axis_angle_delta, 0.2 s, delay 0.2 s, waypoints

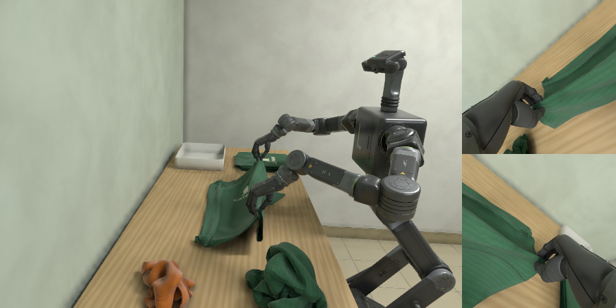R 471 -298 155, 7 0 -100, 100 -3 7, 0, tips 16 46 121, 18 60 125, 3 59 125, -13 54 121, -28 55 109. L 498 299 154, 7 -1 -100, -100 5 -7, 0, tips 18 -46 121, 23 -61 125, 3 -59 125, -13 -55 122, -27 -57 110. Base. Camera 572 1376 678, 3 -96 -29, -100 -4 5

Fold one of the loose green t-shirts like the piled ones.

right position: 2.5 -0.3 6.3; rotation: -0.18 0.87 -0.46 2.8; gripper: 0.0; thumb: 0.4 2.8 -1.6; index: 0.1 -2.2 -0.9; middle: 0.2 -1.1 -0.5; ring: 0.0 0.0 0.0; little: 0.0 0.0 0.0
left position: 1.7 0.3 6.2; rotation: 0.21 0.87 -0.44 2.8; thumb: 0.2 -2.6 -1.5; index: -0.3 2.1 -0.9; middle: 0.1 1.0 -0.4; ring: 0.0 0.1 0.0; little: 0.0 0.0 0.0
base: 0.0 0.0 0.0
